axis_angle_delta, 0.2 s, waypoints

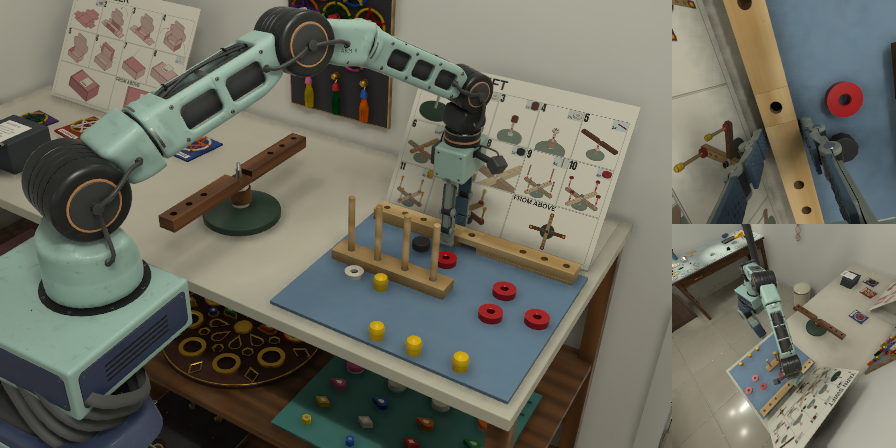R 630 -286 814, 1 0 -100, -100 6 -1, 44. Base. Camera -554 -721 1610, 73 43 -54, 50 -86 0

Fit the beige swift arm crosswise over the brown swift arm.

position: 0.0 0.0 0.0; rotation: -0.02 0.06 -1.00 0.6; gripper: 2.7
